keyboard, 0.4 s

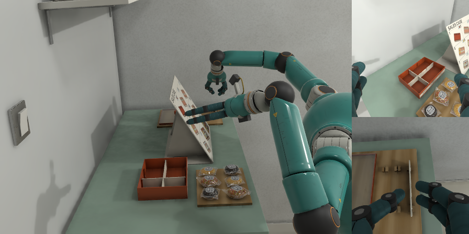R 167 530 2066, 0 81 58, 100 1 -2, 15, tips 0 -17 145, 12 16 147, -12 15 147. L 72 357 1145, -68 35 65, 72 14 68, 126, tips 0 75 145, 12 -74 147, -12 -74 147. Base. Camera 671, -2 30 95, 100 6 0

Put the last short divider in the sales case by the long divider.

R> d3 f2 w6 x1
